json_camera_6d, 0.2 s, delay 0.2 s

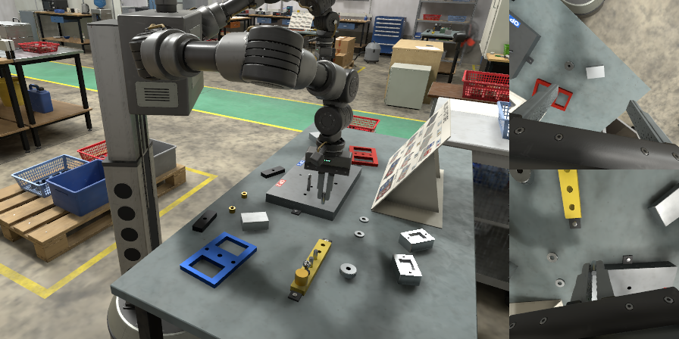R 182 65 958, -3 90 43, -95 -16 26, 9. L 262 -367 1457, -3 90 44, 0 -44 90, 110. Base. Camera 1422, 3 -90 -44
{"right": {"position": [0.182, 0.065, 0.958], "rotation": [-0.307, 0.403, -0.862, -0.951, -0.159, 0.265], "gripper": 0.009}, "left": {"position": [0.262, -0.367, 1.457], "rotation": [-1.000, -0.025, -0.017, -0.004, -0.437, 0.899], "gripper": 0.110}, "base": [0.000, 0.000, 0.000]}

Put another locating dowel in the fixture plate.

{"right": {"position": [0.199, 0.022, 1.047], "rotation": [-0.308, 0.408, -0.859, -0.951, -0.161, 0.264], "gripper": 0.000}, "left": {"position": [0.262, -0.368, 1.458], "rotation": [-1.000, -0.025, -0.017, -0.004, -0.437, 0.900], "gripper": 0.110}, "base": [0.000, 0.000, 0.000]}
